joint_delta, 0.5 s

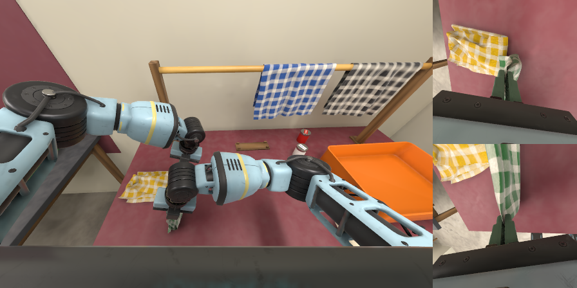R joints 76 1 -88 102 63 -77 99, 293 150 931, -1 34 -94, 2 -94 -34, 4. L joints 109 14 -124 85 -86 78 -112, 483 147 929, -1 33 -94, 0 -94 -33, 5. Torso joints 503. Base. Head 0 45. Camera 115 0 1430, 71 0 -70, 0 -100 0

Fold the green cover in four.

R453595491564457571473497 L452403489406498533516502
